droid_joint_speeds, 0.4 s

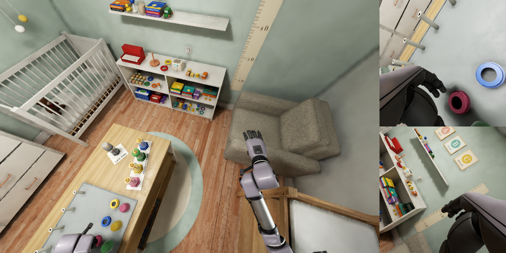R joints -25 12 128 -25 -43 16, 408 -369 1163, 42 -38 -82, 89 2 45, 96, tips 15 -12 123, 26 105 124, 5 106 125, -16 106 122, -40 102 103. L joints -33 37 81 15 -60 67, 108 577 870, -45 -20 -87, -34 -86 37, 67, tips 15 -6 125, 24 -88 126, 5 -88 126, -11 -40 66, -27 -38 59. Torso joints 784. Base. Camera 224 -12 1800, 48 -9 -87, -19 -98 0

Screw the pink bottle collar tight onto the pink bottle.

[0.00, 0.00, 0.00, 0.00, 0.00, 0.00, 0.00, 0.000, 0.000, 0.000, 0.000, 0.000, 0.000, 0.000, 0.000, 0.000, 0.000, 0.000, 0.000, 0.000, 0.000, 0.000, 0.01, -0.27, -0.27, -0.78, 0.20, 1.49, 0.30, 0.000, 0.000, 0.000, 0.000, 0.000, 0.000, 0.000, 0.000, 0.000, 0.000, 0.000, 0.000, 0.000, 0.000, 0.000, 0.000, 0.000, 0.000, 0.000]
